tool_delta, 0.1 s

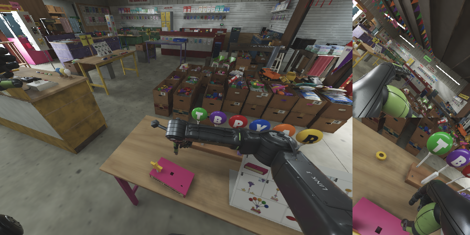R 13 497 365, -11 99 -11, 46 15 88, 19, tips 15 23 125, 15 71 125, 6 43 73, -10 40 66, -21 39 60. L -339 75 251, 72 -5 69, 68 28 -68, 96, tips 15 12 123, 21 -106 124, 4 -106 125, -13 -107 122, -28 -104 102. Base. Camera 698, 0 63 78, 100 0 0

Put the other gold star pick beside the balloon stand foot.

R460531485501498497499t500500500i500500500m501501502r500500500l500500500 L500500500500500500500 B500500500
